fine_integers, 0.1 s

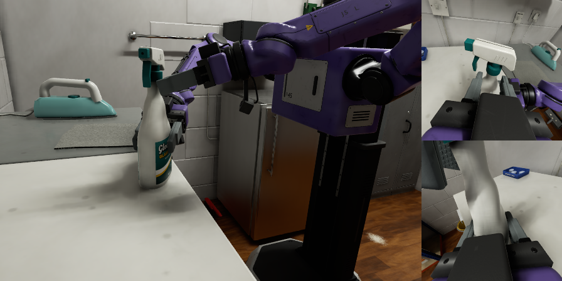R 645 207 85, 45 84 -32, 88 -47 0, 60. L 617 213 202, 83 -44 -34, -46 -89 1, 41. Camera 749 767 272, -36 -88 -30, -93 36 4
64534,20656,8488,-18489,-11067,-13310,5982,61659,21290,20180,22999,-5619,16079,4091

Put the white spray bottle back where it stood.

64577,20647,8520,-18433,-11022,-13359,5500,62397,20841,19860,22996,-5638,16074,4091
